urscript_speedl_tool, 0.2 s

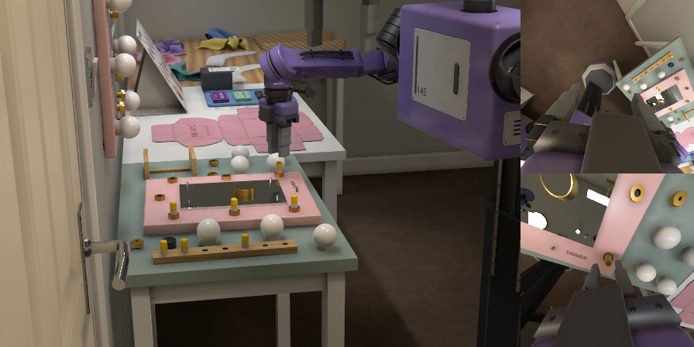R 33 568 1929, -1 100 0, -63 0 78, 28. L 122 208 1299, 0 100 0, -73 0 68, 94. Base. Camera 662, -1 31 95, 100 2 0

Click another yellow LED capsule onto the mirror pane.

speedl(in_tool([0.156, -0.134, -0.069, 0.04, 0.03, -0.06]), a=5) # right
rq_move(173) # right
speedl(in_tool([0.000, 0.000, 0.000, 0.00, 0.00, 0.00]), a=5) # left
rq_move(0) # left
set_base([0.000, 0.000, 0.00])
